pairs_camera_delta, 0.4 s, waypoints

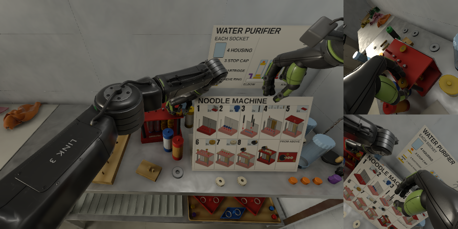R 263 -53 381, 0 73 69, -15 -68 72, 12, tips 15 33 124, 24 60 126, 7 61 125, -10 40 66, -22 39 59. L 32 -11 612, 1 73 69, 98 14 -16, 28, tips 15 -25 124, 24 -69 126, 7 -68 125, -10 -40 66, -22 -39 60. Base. Head 1 43. Camera 1401, 0 -73 -69

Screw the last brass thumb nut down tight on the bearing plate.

R: position x=-1 y=+0 z=+0 grip=+1 thumb thumb_x=+0 thumb_y=+0 thumb_z=+0 index index_x=+0 index_y=+0 index_z=+0 middle middle_x=+0 middle_y=+0 middle_z=+1 ring ring_x=+0 ring_y=+0 ring_z=+1 little little_x=+1 little_y=-1 little_z=+0 | L: position x=+0 y=+0 z=+1 rotation rx=-0.2 ry=+0.5 rz=+0.5 grip=-9 thumb thumb_x=+0 thumb_y=-4 thumb_z=+0 index index_x=+0 index_y=+6 index_z=+0 middle middle_x=+0 middle_y=+5 middle_z=+0 ring ring_x=+0 ring_y=+0 ring_z=+0 little little_x=+0 little_y=+0 little_z=+0 | base forward=+0 left=+0 turn_left=+0.0
